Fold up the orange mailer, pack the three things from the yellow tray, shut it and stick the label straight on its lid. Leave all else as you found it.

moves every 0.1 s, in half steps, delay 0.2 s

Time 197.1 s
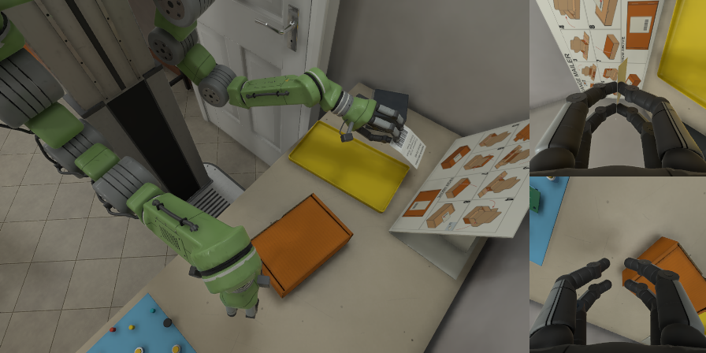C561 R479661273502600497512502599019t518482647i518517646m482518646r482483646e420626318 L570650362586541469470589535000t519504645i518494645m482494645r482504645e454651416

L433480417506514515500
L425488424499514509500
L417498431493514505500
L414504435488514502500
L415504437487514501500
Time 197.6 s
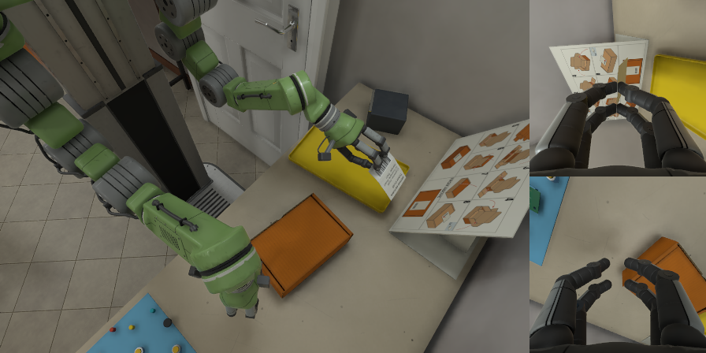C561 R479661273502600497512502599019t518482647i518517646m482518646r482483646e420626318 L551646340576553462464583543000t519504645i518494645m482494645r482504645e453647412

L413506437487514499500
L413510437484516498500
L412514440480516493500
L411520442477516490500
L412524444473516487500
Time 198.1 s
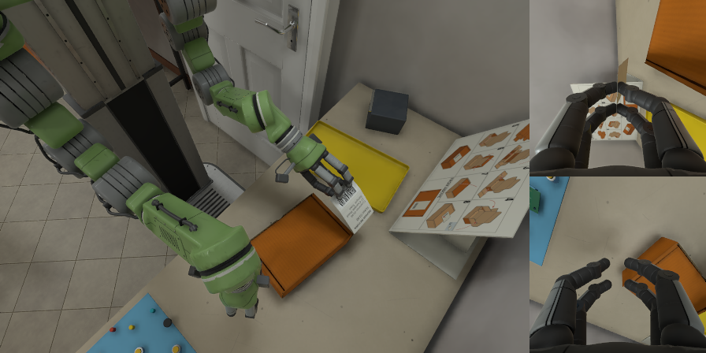C561 R479661273502600497512502599019t518482647i518517646m482518646r482483646e420626318 L525648320570544444472589535000t519504645i518494645m482494645r482504645e447651417

L415526454475514486500
L431532482480510486500
L450538509482506488500
L466536524486504491500
L476530527491502493500
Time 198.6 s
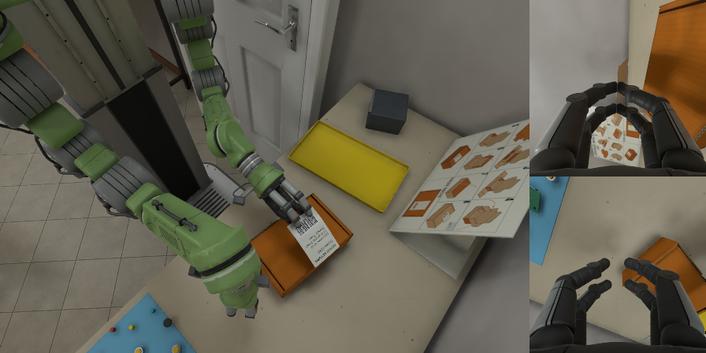C561 R479661273502600497512502599019t518482647i518517646m482518646r482483646e420626318 L506654311568525431485597520000t519504645i518494645m482494645r482504645e443657428

L488518518
L496504506497500499500
hold
Lt499475483
hold
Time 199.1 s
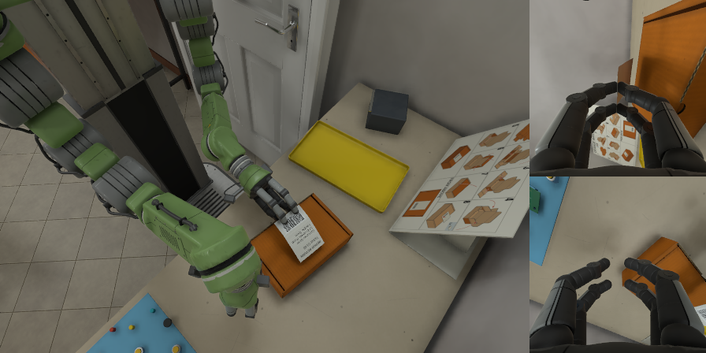C561 R479661273502600497512502599019t518482647i518517646m482518646r482483646e420626318 L502659315568517429489598514000t519504645i518494645m482494645r482504645e442658434

hold
hold
L501498504
hold
hold
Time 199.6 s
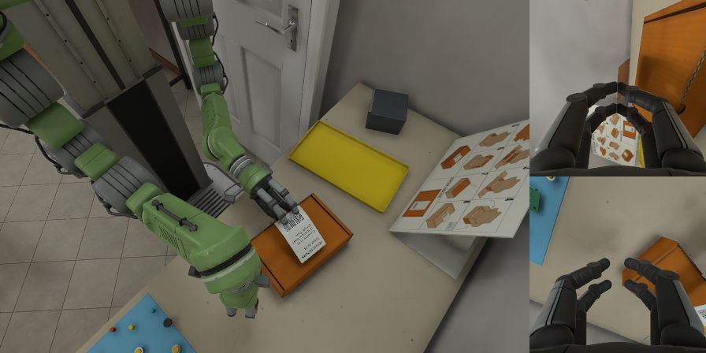C561 R479661273502600497512502599019t518482647i518517646m482518646r482483646e420626318 L502659315568517429489598514000t518504644i518495645m482494645r482504645e442658434

L498500501
hold
R512500508 L500504500503500501500
R535500523e521482505 L502514499508500505500e500502496
R559502537 L505522496512500508500
R581504548e549474511 L505524496510500509500e502502489
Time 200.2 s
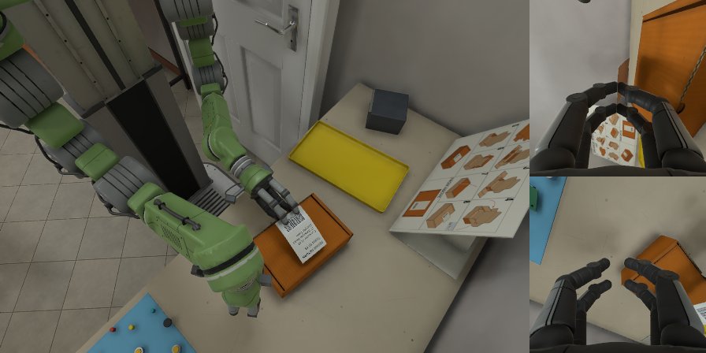C561 R483661275502600498512502599019t518482647i518517646m482518646r482482646e422624318 L503661315568521429487598516000t518504644i518495645m482494645r482504645e442659433

R592506554500500500500 L504526499509500507500
R593504556 L502522499507500506500t500475484i500538470
R586508555 L502516499504500505500
R575514550 L500512500503500503500
R556526545
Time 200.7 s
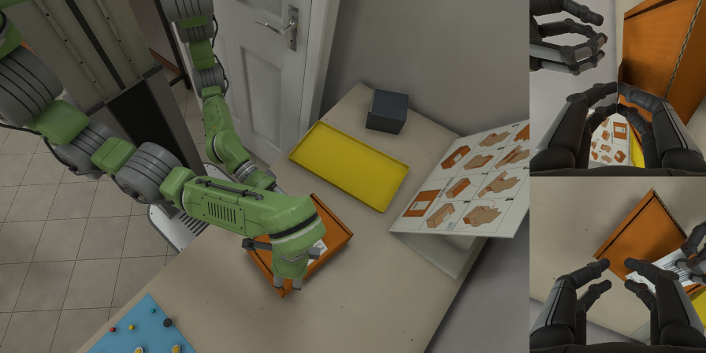C561 R506663289501600498512502599020t518482647i518517646m482518646r482482646e437617321 L504668314566530431481595523000t518504645i518495645m482494645r482504645e442659431

R532540539
R515544526
R504538516
R500526506 L497500499
R497518503i500502501
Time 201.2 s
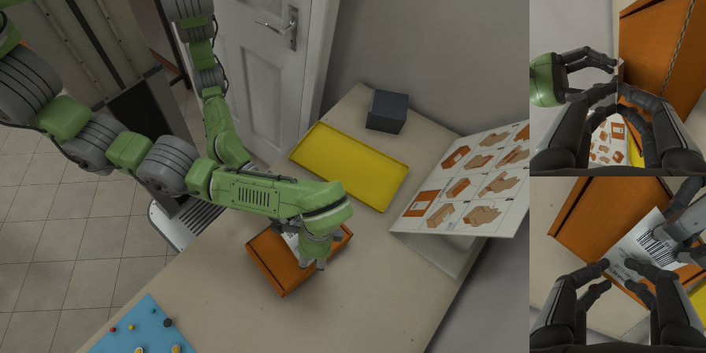C561 R516673297502600497512502599016t518482647i518514645m482518646r482482646e442619325 L504669314566531432481595524000t518504645i518495645m482494645r482504645e442659431

Ri500506502
R496510500i500508503
Ri500509504
Ri500511505
Ri500512505 L499498498
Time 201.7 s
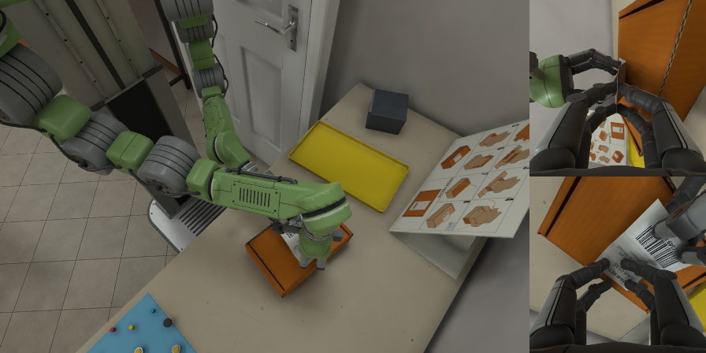C561 R516674297502600498512502599014t518482647i518512644m482518646r482482646e443620325 L504669314566531432481595524000t518504645i518495645m482494645r482504645e442659431

Ri500513505
Ri500514505
Ri500515505 L499496498t500487493i500522488m500522488r500478487
Ri500516505 L499494498t500501500i500501500m500501500r500499500
Ri500517505 L499492498i500499500m500499500r500501500
Ri500518505 L499490498t500501500i500498500m500499500r500501500
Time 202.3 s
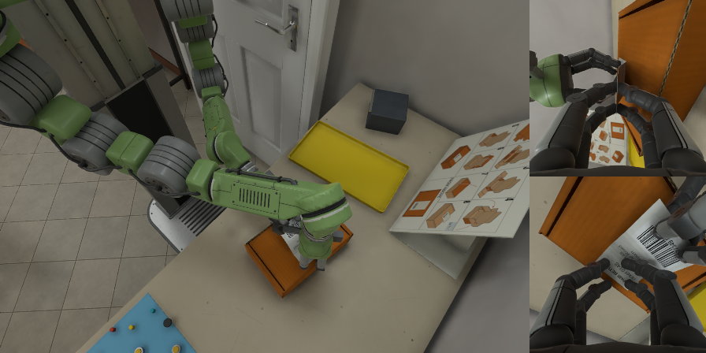C561 R516674297502600498512502599015t518482647i518513645m482518646r482482646e443620325 L504668314566531432480595524000t518505645i518494645m482493646r482504646e442659431

L496490501t500501499i500498499m500499499r500502499
Ri500519505 L491490510t500502499i500498499m500499499r500502499
L488490520t500510500i500491500m500491500r500512500
Ri500515503 L489492528t500515501i500488501m500487501r500517501
R494504502 L501492536t500514500m500489501r500516500
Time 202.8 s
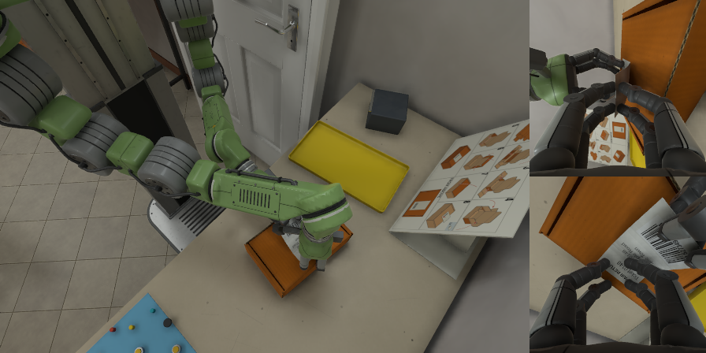C561 R516674297502600498512502599021t518482647i518519647m482518646r482482646e443620325 L503667315566531432481595524003t518510645i518491645m482491645r482508646e442658432

R493494505i500509502 L526494546500498500500t500509500r500511499
R486488514i500503501 L553496552500492500500t500505500i500497501m500498500
R475488529i500496500 L571496556499482498500t500497500i500507499m500508498r500491498
R468496538i500489498 L580494557499476498500t500483495i500521492m500522491r500475492
R470506538i500488497 L584492555502474499500t500471489i500535482m500536482r500460483
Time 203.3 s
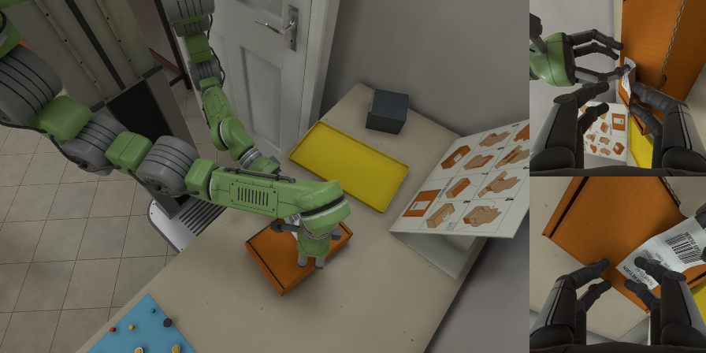C561 R514672299502600498512502599034t518482647i518532650m482518646r482482646e440621327 L511666326568531434479595523032t518527646i518480646m482479646r482528646e437656438

R477512524i500490497 L579494549502474499500t500473487i500533479m500533480r500464481
R489516511 L568496542500478500500t500490496i500513493m500515492r500486494
R497516503 L546498529500484500500t500499500i500503499m500506498r500496500
R498508501 L520498514t500504502i500497502m500500501r500503503
R496500501 Lt500508503i500492504m500495503r500508504
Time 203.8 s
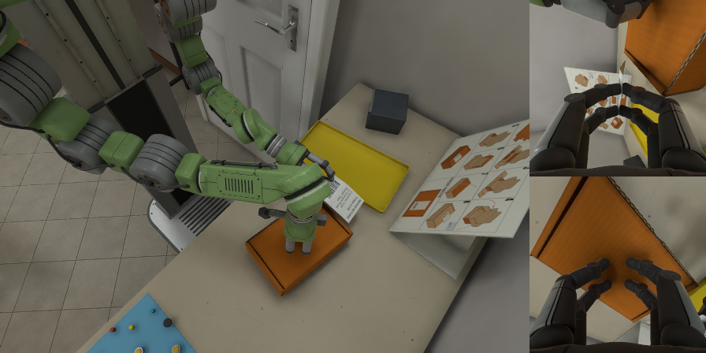C561 R509674306502600497512502599021t519482647i518519646m482518646r482482646e435625331 L531664340581531449475595519000t518510642i518499639m482497640r482508641e436657433

R493488505 Lt500509503i500489504m500492503r500510503
R485484517 Lt500507502i500488504m500489504r500510502
R474488532 Li500492503
R472502532 Lt500502501i500495502m500494502r500503501
R482514520 Lt500502501i500497501m500496501
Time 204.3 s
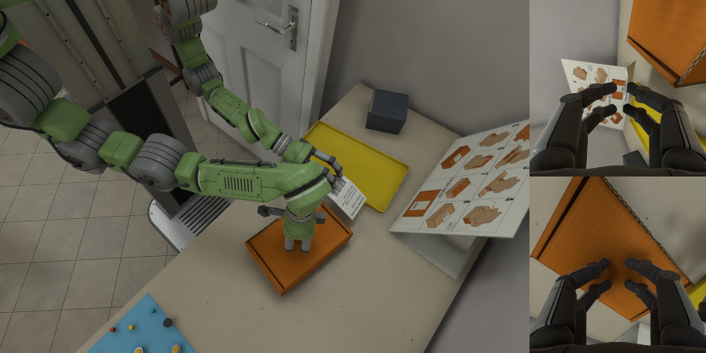C561 R507673308502600497512502599021t518482647i518518646m482518646r482482646e432626333 L533664340582531451475595519016t518520645i518488644m482488644r482518645e437657432

R493518509e497518503 Lt500500501i500499501m500499501r500499501
R497512503 Lr500499500
R498508501
Re500506500 Lt500501500i500499500m500499500r500501500e498480501
hold
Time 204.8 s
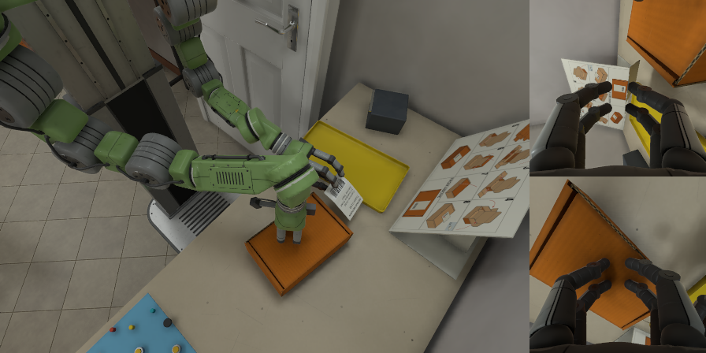C561 R504675312502600497512503599021t519482647i518518646m482518646r482482646e430629334 L533664340582531451475595519021t518521646i518484646m482484646r482519646e437658432

Ri500500501
hold
Rt500501500
hold
hold
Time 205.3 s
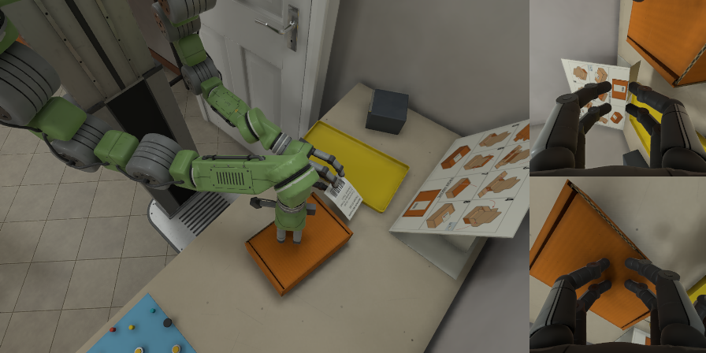C561 R504675312502600497512503599020t519482647i518518646m482518646r482482646e430629334 L533664341582531451475595519023t518522646i518483646m482483646r482520646e437656433

hold
L499498498
hold
hold
L497500499
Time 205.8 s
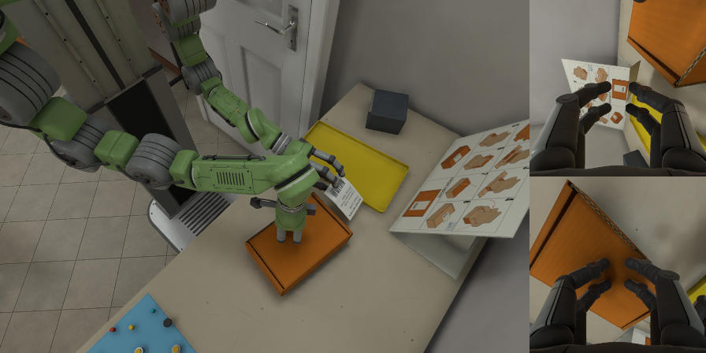C561 R504675312502600497512502599020t519482647i518518646m482518646r482482646e430629334 L533664340582531451475595519023t518522646i518483646m482483646r482520646e437656432

Rr500499501
R498506501t499498500i500503501m500503500r500496501 L500498500
R498492501t499491500i500510501m500509500r500489500 L504496500
R496478500t499484500i500518500m500514500r500481500 L510492503
R486460491497500497500t500483500i500519500m500516501r500481500 L513488506t500502500i500498500m500498500r500502500
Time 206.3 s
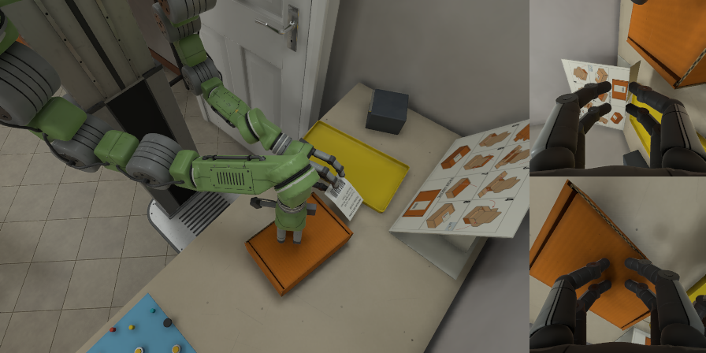C561 R504674312502600497512502599025t518479647i518520647m482520646r482480647e430628334 L533664340582531451475595519023t518522646i518483646m482483646r482520646e437656432

R473450480494500496500t501490500i500511499m500512500r500489500 L516486507t500503500i500497500m500497500r500503500
R453452467491500493500r500496500 L517484504t500504500i500496500m500496500r500504500
R437460454487500490500 L519484503t500506500i500492500m500492500r500507500
R430466446485500489500m500501500r500501500 L519486503t500513500i500486500m500486500r500513500
R430468446485500489500 L517488506t500516500i500485501m500485501r500517500
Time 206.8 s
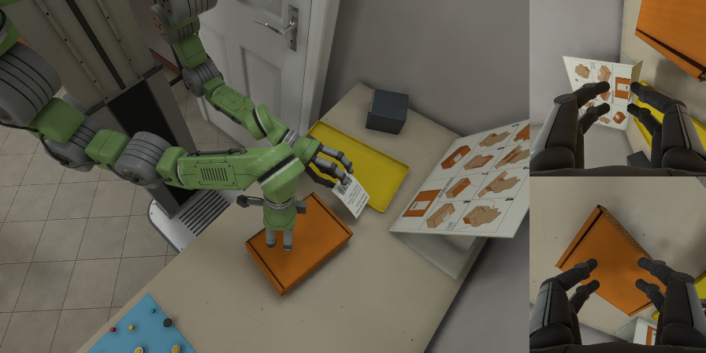C561 R493662304509599489513510599057t519464647i518536646m482536647r482463647e422628334 L539660341582531451475595518034t518527646i518477646m482477646r482526646e438655429

R430468446486500491500 L519488505t500514500r500515500
R430468448486502491500 L519486505t500510499r500511499
R442472456486502492500 L512490504
R457480467490500495500 L503496503t500494499i500511498m500511498r500491499
R476490483495500498500 Lt500478498i500527493m500527493r500471495
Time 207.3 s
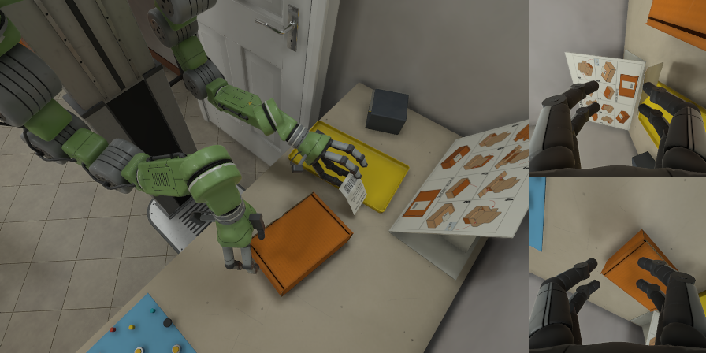C561 R477654290518596477515521597057t519464647i518536646m482536647r482464647e407633334 L544658342582531451475595519064t518545646i518465647m482465647r482543646e440655427

R492496495 Lt500467493i500541484m500541484r500455487
Lt500472493i500533485m500533485
Lt500486496i500516494m500516494r500482495
Lt500498502i500500505m500504503r500499504
L498498501t500504504i500492508m500497505r500506506
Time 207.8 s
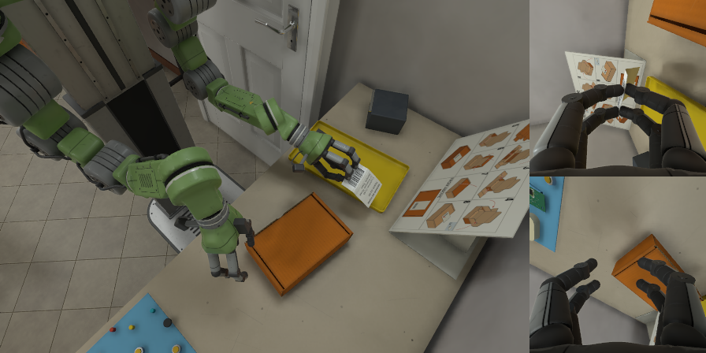C561 R475653289519595476515522596057t519464647i518536646m482536647r482464647e405634334 L544658342582531451475595519000t518513640i518501634m482497637r482508639e440655427

Lt500506504i500490507m500495504r500509505
R498500501 Lt500507503i500489505r500509503
Lt500500499i500499501m500499501r500499499
Lt500494497i500507497m500506498r500490496
R499500503 Lt500497499i500504499m500502500r500494498
